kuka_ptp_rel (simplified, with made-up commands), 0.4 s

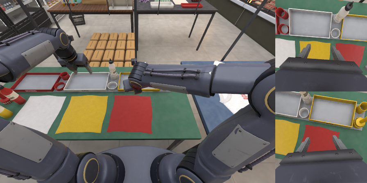R joints -38 21 6 109 -43 45 52, 427 21 190, 46 13 -88, 28 -96 0, 80. L joints 3 12 3 87 -22 64 4, 508 300 238, 30 0 -96, 0 -100 0, 72. Torso joints 441. Base. Head 0 52. Camera 47 1 648, 61 0 -79, 0 -100 0

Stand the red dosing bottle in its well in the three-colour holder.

R: PTP_REL {A1 -1.10, A2 0.65, A3 0.52, A4 -0.46, A5 0.03, A6 0.86, A7 0.59}
L: PTP_REL {A1 0.04, A2 -0.02, A3 -0.02, A4 -0.06, A5 0.04, A6 0.04, A7 -0.09}
